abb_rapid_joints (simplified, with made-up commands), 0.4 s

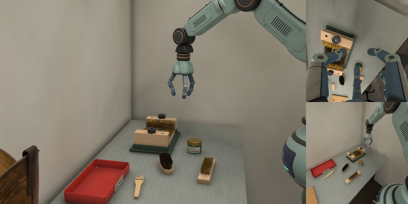R joints 34 42 77 3 58 156, 494 -336 197, 0 0 -100, -98 21 0, 60, tips 0 -38 146, 33 19 147, -33 19 147. Torso joints 318. Base. Camera 357 1185 529, 17 -96 -24, -98 -18 1
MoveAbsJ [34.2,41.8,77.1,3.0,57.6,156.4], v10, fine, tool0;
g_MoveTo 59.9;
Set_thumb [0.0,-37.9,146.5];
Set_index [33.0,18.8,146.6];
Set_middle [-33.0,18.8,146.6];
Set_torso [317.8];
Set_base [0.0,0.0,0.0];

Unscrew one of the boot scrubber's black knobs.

MoveAbsJ [30.0,55.2,58.3,2.8,62.6,164.2], v300, fine, tool0;
g_MoveTo 14.7;
Set_thumb [0.0,-15.5,139.4];
Set_index [5.9,3.8,135.4];
Set_middle [-5.9,3.8,135.4];
Set_base [0.1,0.0,0.0];
